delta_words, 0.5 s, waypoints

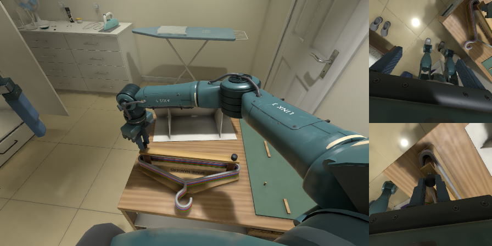R -152 487 407, 2 100 0, 48 -1 88, 21. L -294 194 170, 0 100 0, 91 0 41, 110. Base. Head -24 43. Camera 639, 0 68 73, 100 0 0

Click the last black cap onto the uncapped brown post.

R left 2 down 19 away 2 tipaway 0 close 21 L right 0 B500500500 E501500
